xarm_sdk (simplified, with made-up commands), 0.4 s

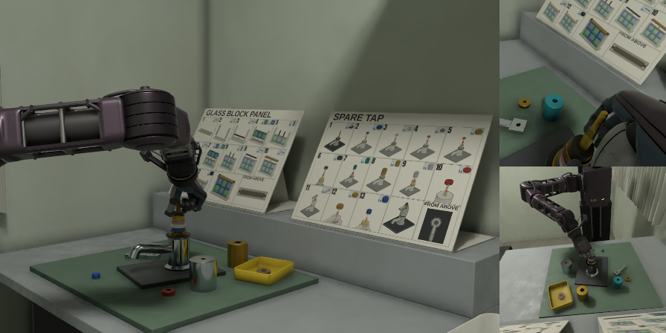R 557 -83 942, -11 32 -94, 95 33 0, 20, tips 14 17 91, 14 61 92, 5 37 58, -8 34 52, -18 33 46. Camera -186 -1143 1202, 67 74 -11, 74 -67 1
arm.set_servo_cartesian([557.2, -83.0, 942.3, -180.0, -20.0, 109.0])
arm.set_gripper_position(206)
arm.move_thumb(14.0, 17.2, 90.8)
arm.move_index(13.6, 61.5, 92.0)
arm.move_middle(5.4, 37.3, 57.9)
arm.move_ring(-7.9, 33.8, 52.1)
arm.move_little(-18.5, 33.1, 46.0)

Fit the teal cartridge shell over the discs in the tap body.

arm.set_servo_cartesian([557.2, -83.2, 981.0, -180.0, -20.0, 109.0])
arm.set_gripper_position(199)
arm.move_thumb(14.0, 17.6, 90.6)
arm.move_index(13.4, 61.2, 91.9)
arm.move_middle(5.4, 36.8, 62.3)
arm.move_ring(-7.9, 33.8, 54.9)
arm.move_little(-18.0, 32.5, 49.2)
